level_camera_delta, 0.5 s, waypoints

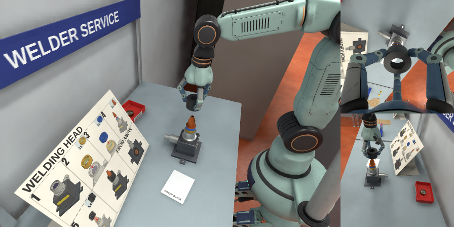R 113 414 578, -1 100 1, 92 1 -40, 52, tips 0 -34 146, 30 17 146, -29 17 146. Base. Camera 667, 4 64 77, 100 -6 0

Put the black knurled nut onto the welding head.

R499522482500489500486t500513496i483490494m516492494
